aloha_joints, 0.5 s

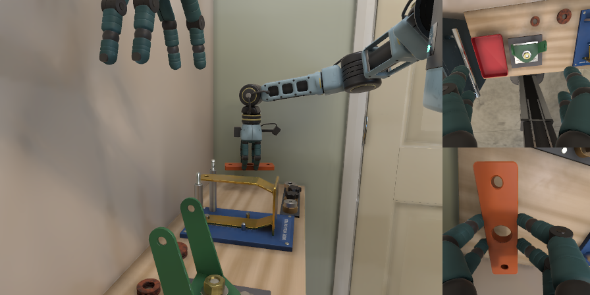R joints 47 61 -54 67 -107 79 70, 497 -484 90, 1 0 -100, -37 93 0, 34, tips 18 -44 131, 19 7 131, -19 6 131, -19 -44 131. L joints 111 43 -91 107 -71 98 -25, 428 140 379, 0 0 -100, 0 -100 0, 112, tips 19 66 131, 19 -66 131, -19 -66 131, -19 66 131. Torso joints 831. Base. Camera 227 471 349, 35 -91 -20, -93 -36 1
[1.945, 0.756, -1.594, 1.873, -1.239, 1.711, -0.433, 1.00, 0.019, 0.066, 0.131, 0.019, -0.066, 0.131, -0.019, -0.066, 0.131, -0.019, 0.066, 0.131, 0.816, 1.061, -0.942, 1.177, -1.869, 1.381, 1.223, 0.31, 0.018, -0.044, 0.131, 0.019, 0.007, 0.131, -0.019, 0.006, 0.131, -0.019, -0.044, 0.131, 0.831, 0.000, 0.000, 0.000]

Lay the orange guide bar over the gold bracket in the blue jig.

[1.946, 0.759, -1.594, 1.877, -1.240, 1.710, -0.432, 1.00, 0.019, 0.066, 0.131, 0.019, -0.066, 0.131, -0.019, -0.066, 0.131, -0.019, 0.066, 0.131, 0.915, 1.070, -0.946, 1.521, -1.870, 1.579, 1.139, 0.17, 0.018, -0.007, 0.123, 0.019, -0.035, 0.093, -0.019, -0.034, 0.094, -0.019, 0.011, 0.111, 0.831, 0.000, 0.000, 0.000]
